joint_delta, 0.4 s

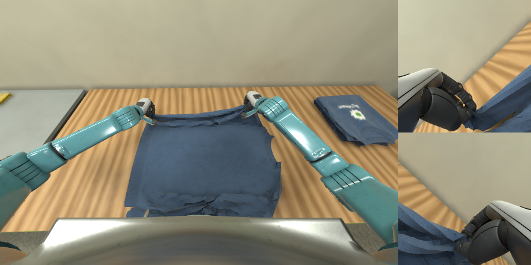R joints 37 33 -37 96 10 -55 41, 613 -233 114, 34 0 -94, 94 2 34, 0, tips 15 44 121, 18 58 125, 4 56 124. L joints 47 44 -61 98 6 -53 66, 595 242 89, 33 1 -94, -94 -2 -33, 0, tips 13 -46 121, 25 -51 124, 3 -56 125. Torso joints 340. Base. Head 0 55. Camera 129 0 585, 57 0 -82, 0 -100 0

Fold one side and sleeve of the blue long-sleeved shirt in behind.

R429535507588436506557500t503522489i502480492m501492496 L452543504596438468553500t505478489i495514493m501511495 B500500500 E499500
